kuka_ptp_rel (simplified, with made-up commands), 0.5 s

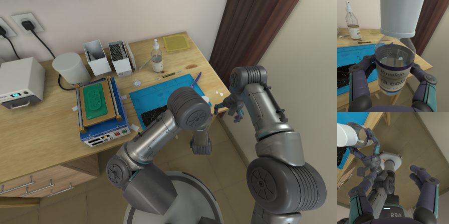R joints 140 -18 41 50 -16 -89 116, 344 49 230, 1 -4 -100, 30 -95 4, 55, tips 0 -33 96, 8 33 97, -8 33 97. L joints 130 -10 28 124 58 90 79, 381 145 121, 84 52 -15, 53 -85 5, 45, tips 0 29 95, 8 -27 97, -8 -28 96. Torso joints 289. Camera 33 43 665, 39 32 -86, 63 -77 0

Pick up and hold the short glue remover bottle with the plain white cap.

R: PTP_REL {A1 -10.71, A2 -4.46, A3 4.53, A4 -19.55, A5 -9.64, A6 -9.94, A7 34.49}
R: GRIP(55.0)
L: PTP_REL {A1 -4.54, A2 -7.24, A3 14.90, A4 -10.76, A5 7.97, A6 9.31, A7 -8.83}
L: GRIP(30.2)
